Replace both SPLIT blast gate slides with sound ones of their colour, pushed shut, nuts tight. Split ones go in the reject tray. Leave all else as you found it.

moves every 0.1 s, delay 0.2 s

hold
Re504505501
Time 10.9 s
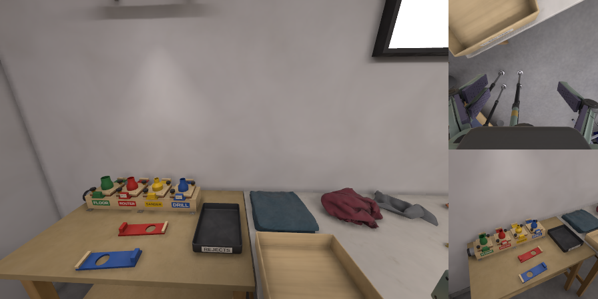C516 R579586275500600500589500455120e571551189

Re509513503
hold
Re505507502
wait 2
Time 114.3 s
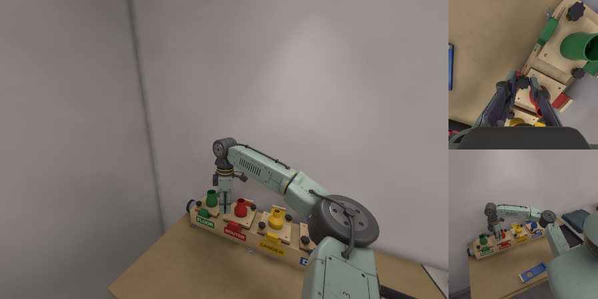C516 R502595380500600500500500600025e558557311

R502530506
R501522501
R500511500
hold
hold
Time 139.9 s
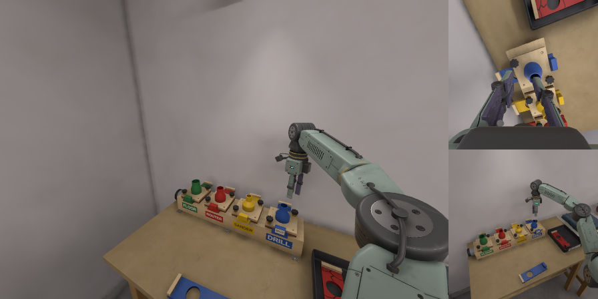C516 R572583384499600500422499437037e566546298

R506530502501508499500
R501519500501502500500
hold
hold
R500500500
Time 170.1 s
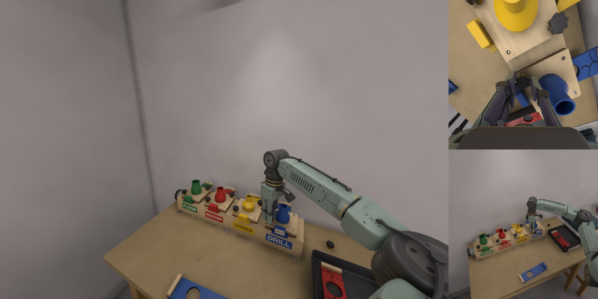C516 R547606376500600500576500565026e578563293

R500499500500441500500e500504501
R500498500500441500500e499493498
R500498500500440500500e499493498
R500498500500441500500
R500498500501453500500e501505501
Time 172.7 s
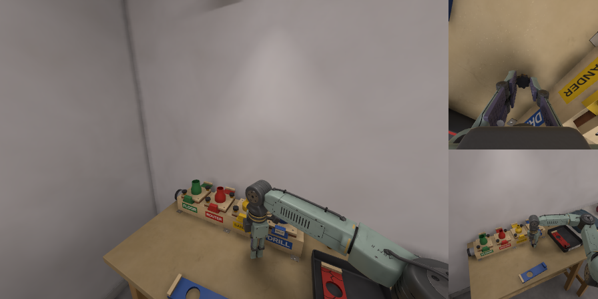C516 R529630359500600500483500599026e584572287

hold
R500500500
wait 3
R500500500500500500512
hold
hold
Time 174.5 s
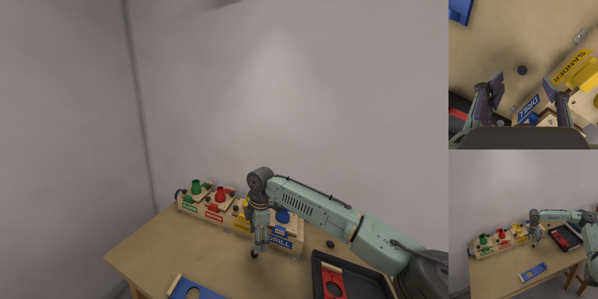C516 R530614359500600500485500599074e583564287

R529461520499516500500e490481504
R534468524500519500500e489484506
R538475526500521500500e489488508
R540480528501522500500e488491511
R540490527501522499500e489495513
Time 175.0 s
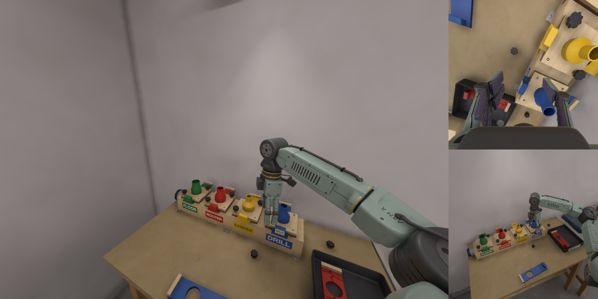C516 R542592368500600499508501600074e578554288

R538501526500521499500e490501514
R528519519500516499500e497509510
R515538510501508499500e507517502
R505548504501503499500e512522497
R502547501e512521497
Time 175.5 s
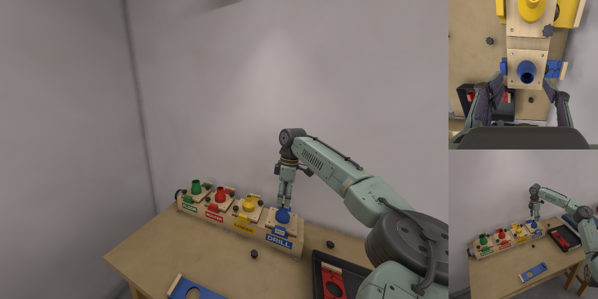C516 R562591381499600499544501590074e574555294

R500535500
R500522500500500500479
R499510500
hold
hold
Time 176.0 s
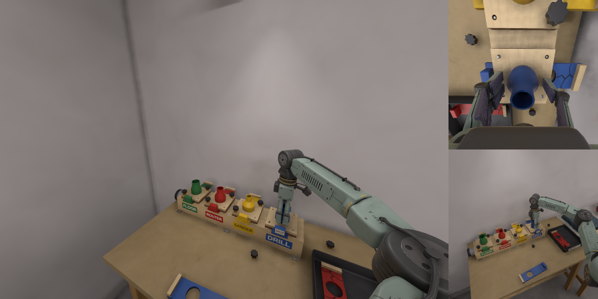C516 R562609381500600500545500589070e578562293

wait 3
R500499500500500500496
hold
hold
R500500500
hold
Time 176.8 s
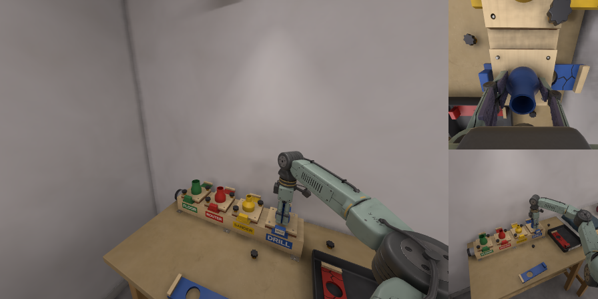C516 R562609381500600500545500589056e578563293

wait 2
R500496500
R500492500
R500481500
R500471499
R499460496e492479499
R497457490e494476494
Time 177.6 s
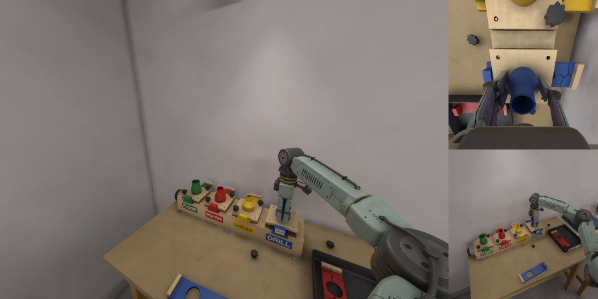C516 R562604381500600500545500589056e578561294

R493463477e503479482
R490476463e513486471
R488488453e518490463
R487496450e519494460
R486504449e519498459
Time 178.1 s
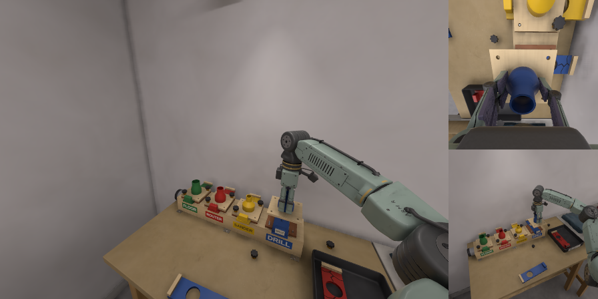C516 R559587370500600501545499589056e578551287

R486512452e517503462
R488525458e516510466
R491536466e515516473
R494545477e513520481
R496550486e511522489
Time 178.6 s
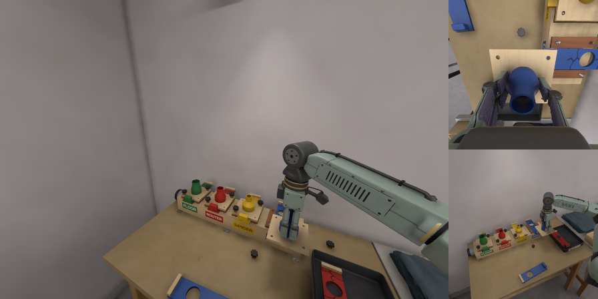C516 R552594347500600501545499589056e587551267

R498553493e509524496
R499552498500500500500e508524499
R499550499e507525500
R499545499e505522501
R500531500e503515501
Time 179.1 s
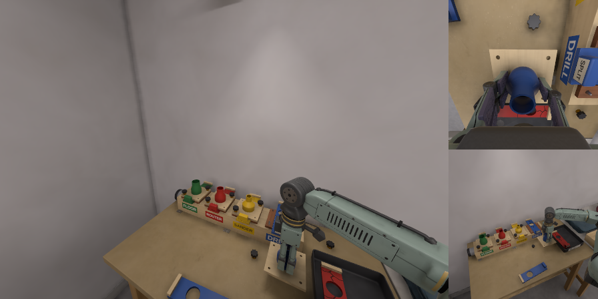C516 R551620341500600500545500589056e592562261

R500517501e502507500
R500507500
hold
hold
hold
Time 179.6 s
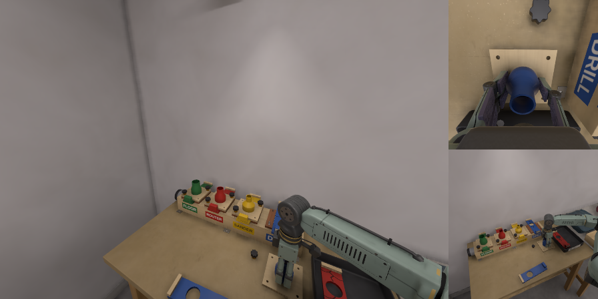C516 R551632341500600500545500589056e594570262

R500500500500500500516
hold
hold
hold
hold
hold
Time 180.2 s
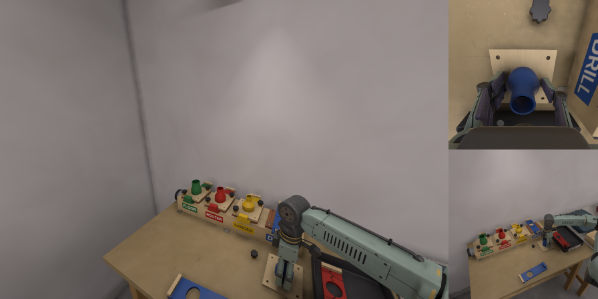C516 R551632341500600500545500589072e594570262

R500498500
R500490500
R500480500
R500467500
R501456500e495478498
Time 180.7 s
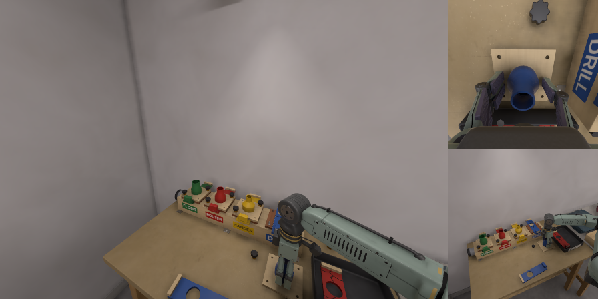C516 R551628341500600500545500589072e594568262

R501449502e493474500
R500452505e492477504
R502462516e490482514
R504472529500500500466e489488525
R506483541e487494535
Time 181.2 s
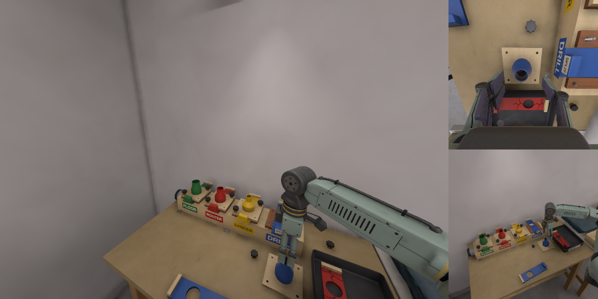C516 R551606343500600500545500589072e591559262

R506491547e485497539
R506497541e485498534
R505498531
R503499518
R501500507
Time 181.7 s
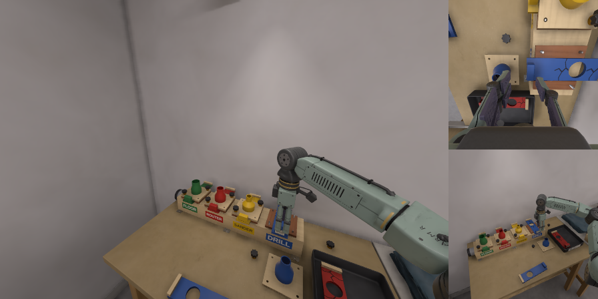C516 R554599362499600499545501589044e585555278

hold
hold
R499506500
R499514501
R499523501
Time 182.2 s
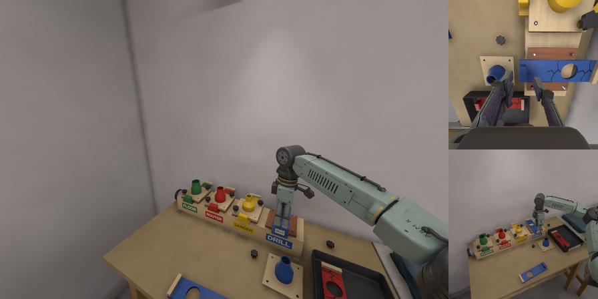C516 R554599365500600500545500589038e583555281

R499527500
R499523499e503508500
R500515500
R500506500
hold
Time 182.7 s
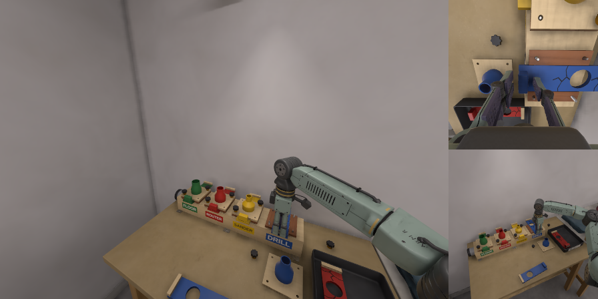C516 R554610366500600500545500589038e585560281

hold
R500500500500500500473
hold
hold
hold
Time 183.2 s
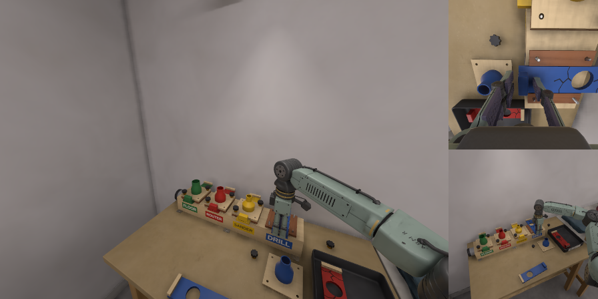C516 R554611366500600500545500589035e585561281

hold
hold
hold
R500500500500500500493
hold
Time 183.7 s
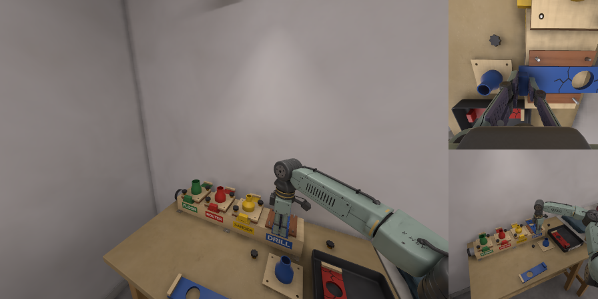C516 R554611366500600500545500589017e585561281

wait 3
R500495500
R500489500
R500475500
R500464498e494482500
R504459492e495478493
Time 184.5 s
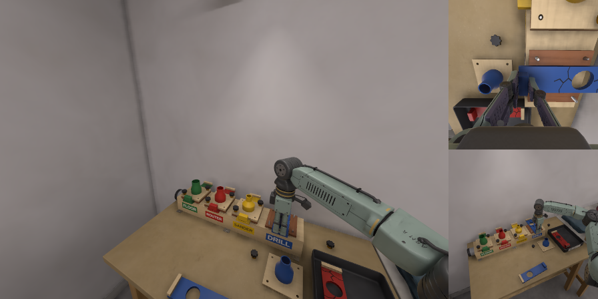C516 R554609366500600500545500589017e585560281

R508465483
R515482471
R520498461
R523509456e518506455
R524512455e516507453
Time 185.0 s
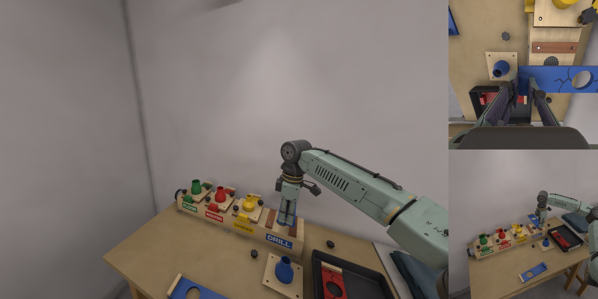C516 R557593359500600501545499589017e585553275

R523514455e514510452
R524514454e512512451
R524513454e508512452
R524513454e505512451
R523514454e502513451
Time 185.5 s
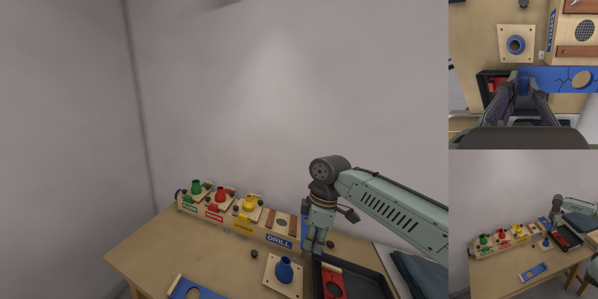C516 R570600334500600501545499589017e593559245

R523513455e499512451
R523512455e492501449
R523513455e488498449
R523515456e488506453
R521518459e489514458
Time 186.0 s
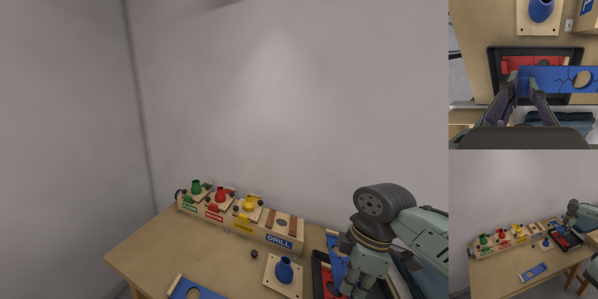C516 R580606312500600501545499589017e593563224

R516520469
R510519481
R504512492
hold
hold
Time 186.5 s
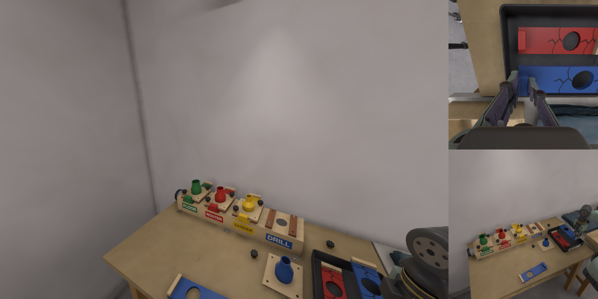C516 R590616294500600500545500589017e587569204

hold
hold
R500507501
R500516501
R500527500
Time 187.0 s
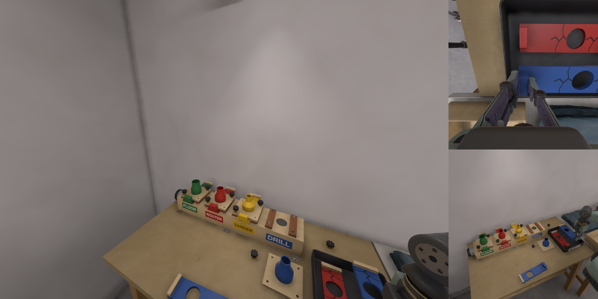C516 R590616294500600500545500589017e587569204

R500531500e501513498
R500525500
R500516500
R500507500
hold
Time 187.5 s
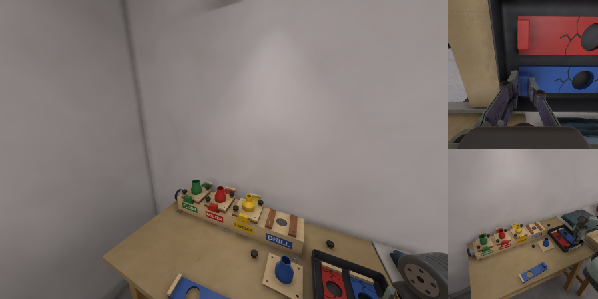C516 R590629294500600500545500589017e588575204

hold
R500500500500500500511
R500498500
R500490500
R500480500
R497467501500501500500e498480503
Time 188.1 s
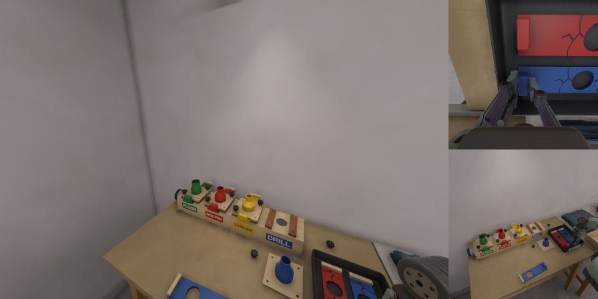C516 R590630294500600500545500589021e588576204

R493459502499503500510
R480464505499510500500
R467477508500516500500
R457491511500521500500e499478512
R451498513500524500500e499474516
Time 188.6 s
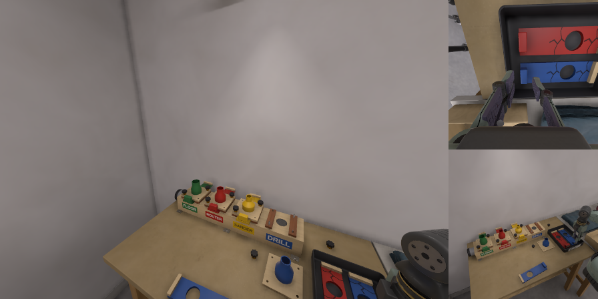C516 R586614295500600500551500586038e588567206

R448502513500525501500e499474520
R449502513500525501500e501479525
R449502513500526501500e507492531
R449502513501526501500e510502537
R449502513501525501500e511505541
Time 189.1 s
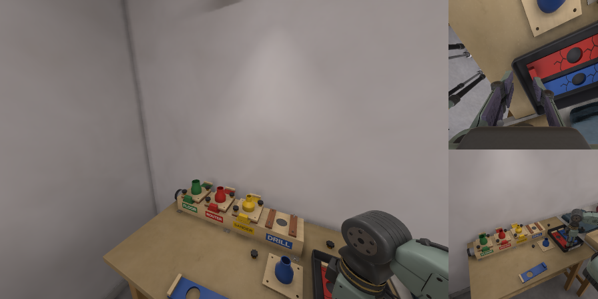C516 R559612302501600499584500555038e588554219

R448502513500525501500e509503548
R449502513500525501500e505502554
R449503514500526501500e502500557
R450502513500525500500e499501559
R450502513500525500500e494501561
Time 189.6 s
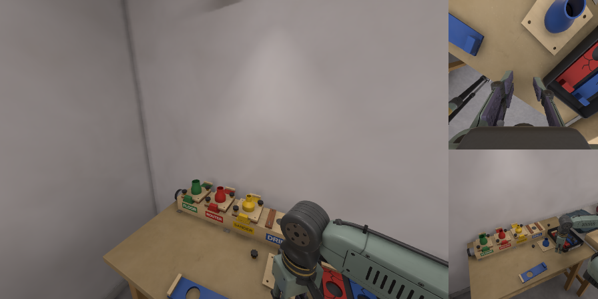C516 R533613309501600500599499513038e592554244

R450504513501525501500e489502560
R454507512501523501500e487506557
R464512509500518501500e488507545
R477515506500512501500
R490511503
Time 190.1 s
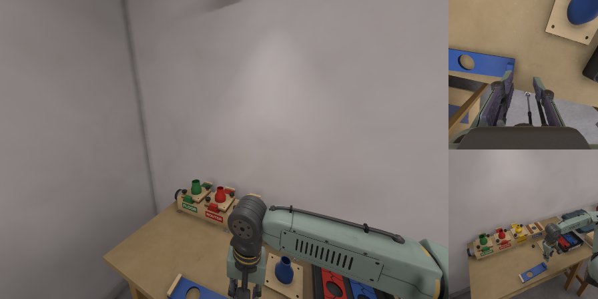C516 R511615315501600500597499475038e588555269

hold
hold
R500500500
R500501500
R500507501500501500500
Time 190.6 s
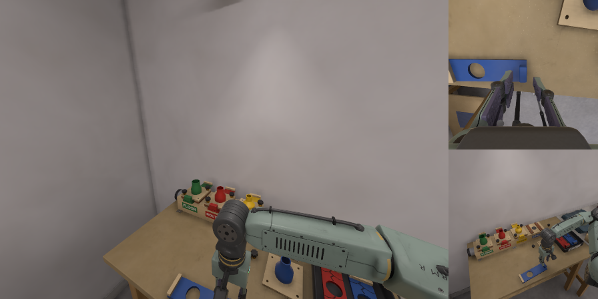C516 R504619316500600500594500465038e585556276

R500514501
R500522501
R500526501
R500522500
R501514500
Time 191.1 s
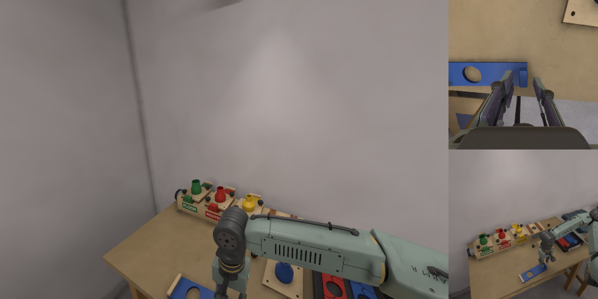C516 R504627317500600500593500464038e586559278

R500507500
hold
hold
R500499500500500500472
hold
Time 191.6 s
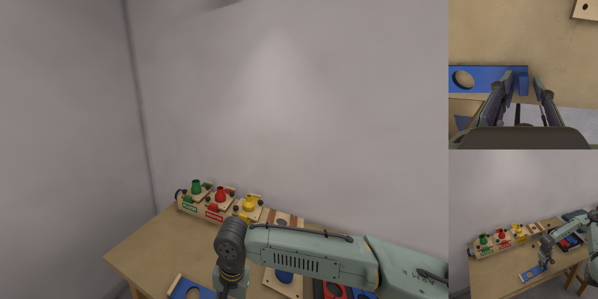C516 R504631317500600500593500464038e586561279

hold
hold
hold
hold
hold
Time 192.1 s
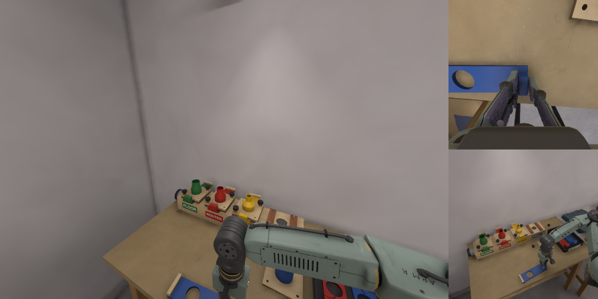C516 R504631317500600500593500464018e586561279

hold
hold
hold
R501491500500500500504
R501479500500501500500
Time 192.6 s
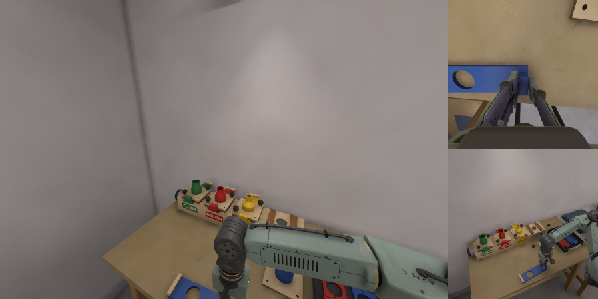C516 R504631317500600500593500464017e586561279

R505466501500504500500e501484487
R510456503500507500500e501481482
R518453506500512500500e503485478
R523455507500517500500e506498482
R528457510500521500500e506500483
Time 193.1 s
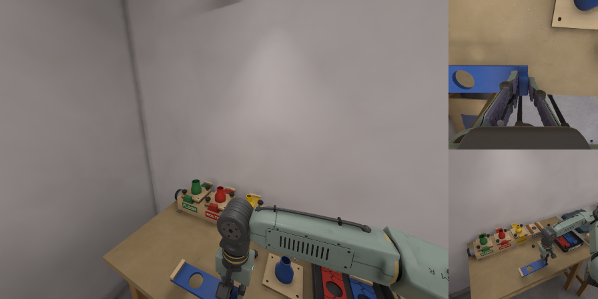C516 R507616318500600500591500458017e586555274

R529460513500522500500e502492483
R531463518500525500500e498484483
R532465522500529500500e495479485
R532472526500531500500e492479491
R533476532500533499500e494489501
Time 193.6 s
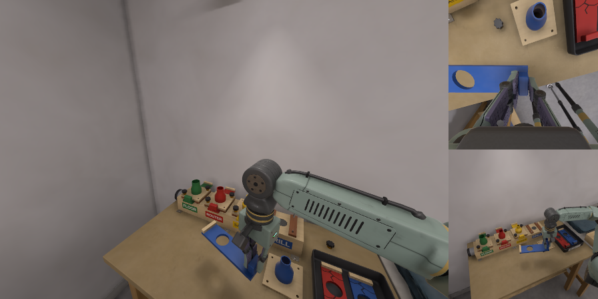C516 R524593326500600500563500422017e587549263

R533482536500534499500e496498511
R532488539500535500500
R531494542501536500500
R530500543501536499500e494504522
R527510541501533499500e497511524
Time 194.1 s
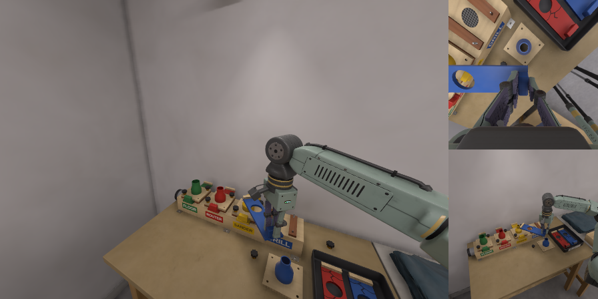C516 R539585342499600499513499401017e585546266

R525520539501532499500
R520532532501526499500
R514540523501518499500
R508540513501510500500
R503532506e504511501
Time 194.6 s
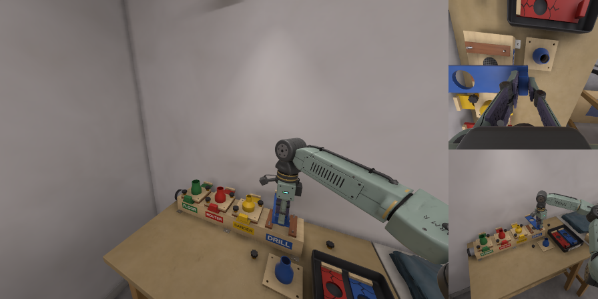C516 R551594360500600499460499408017e582549277

R500518502501501500500e502505499
R500507500e501502499
R500501500
hold
R499500500500500499500
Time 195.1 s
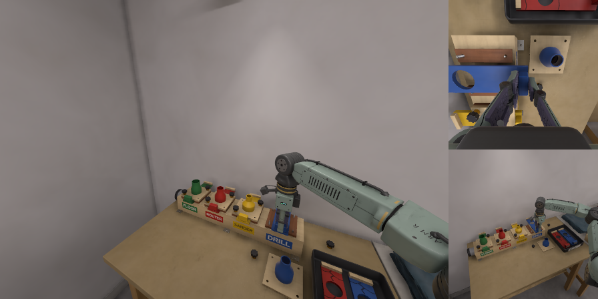C516 R553605362500600500454500411017e584554278

R499504500498500494500
R500509501496500490500
R499510501497500492500
R499509501
R498506501
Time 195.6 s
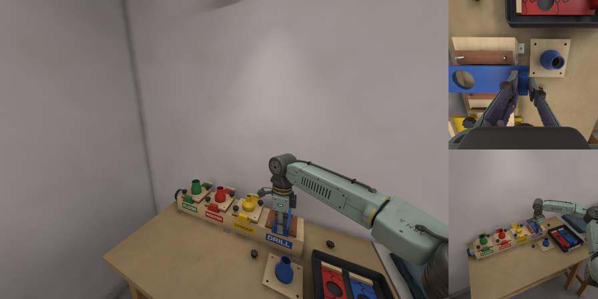C516 R553607363508600496454500411017e582553281

R497504501
R498502501501500502500
R500503500502500503500
R502504500503500505500
R502503499503500506500
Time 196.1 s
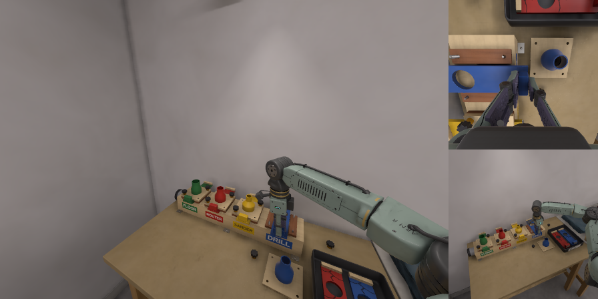C516 R552610363508600496454500411017e582554282

R502502499502500505500
R501501499501500503500
R500501500
hold
hold
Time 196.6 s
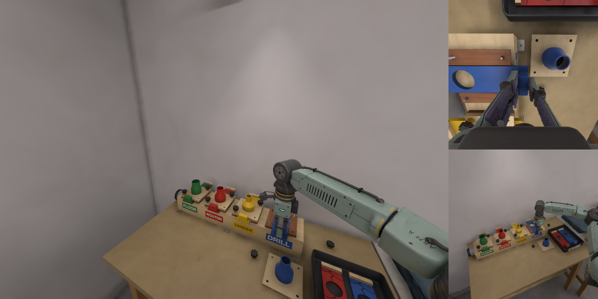C516 R553611363500600500454500411017e585557279

R501500500500500500513
hold
hold
hold
hold
hold
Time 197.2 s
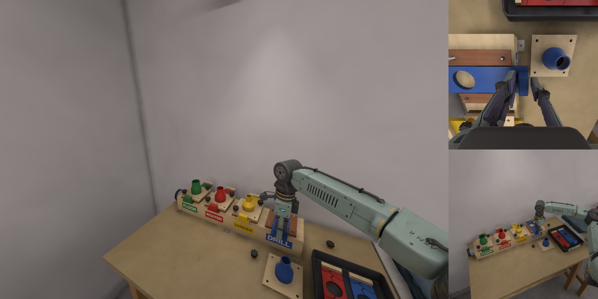C516 R553611363500600500454500411031e585558279

R500496500500500500540
R500488500500500500540
R499475499500500500540e496487498
R499464498500500500538e493480497
R499463491
R498474479
